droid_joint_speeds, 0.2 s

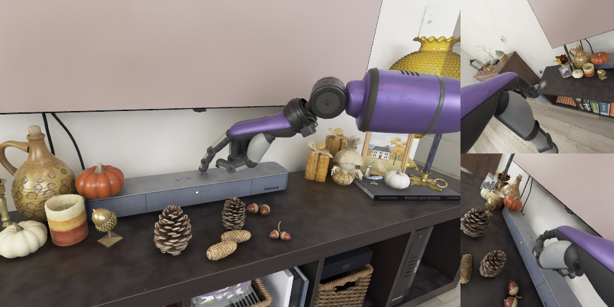R joints 2 50 2 97 40 -42 14, 737 -728 78, 20 -2 -98, 98 -9 20, 0, tips 58 137 165, 51 192 212, 9 71 112, -17 66 103, -38 66 95. L joints 88 17 -76 106 45 -98 80, 763 -4 404, 0 0 -100, -100 0 0, 168, tips 26 19 216, 37 -182 218, 7 -183 219, -22 -184 213, -49 -181 180. Torso joints 298. Camera 504 -58 424, 34 -87 -35, -92 -38 5

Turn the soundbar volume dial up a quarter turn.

[0.00, -0.05, -0.04, -0.11, -0.02, 0.10, -0.05, 1.00, 0.000, 0.000, 0.000, 0.000, 0.000, 0.000, 0.000, 0.000, 0.000, 0.000, 0.000, 0.000, 0.000, 0.000, 0.000, 0.00, 0.00, 0.00, 0.00, 0.00, 0.00, 0.00, 0.00, 0.000, 0.000, 0.000, 0.000, 0.000, 0.000, 0.000, 0.000, 0.000, 0.000, 0.000, 0.000, 0.000, 0.000, 0.000, 0.000]
